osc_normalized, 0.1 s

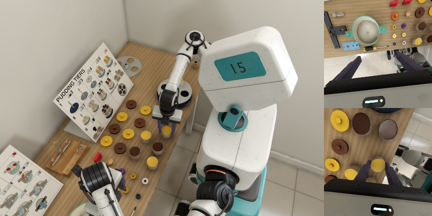R 336 -83 42, 0 0 -100, -99 -16 0, 52. L 346 380 262, 0 0 -100, 0 -100 0, 128. Base. Camera 110 541 1123, 22 -55 -80, -92 -38 1

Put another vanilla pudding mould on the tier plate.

[0.000, 0.000, 0.000, 0.000, 0.000, 0.000, 0.76, 0.000, 0.000, 0.000, 0.000, 0.000, 0.000, -1.00, 0.000, 0.000, 0.000]
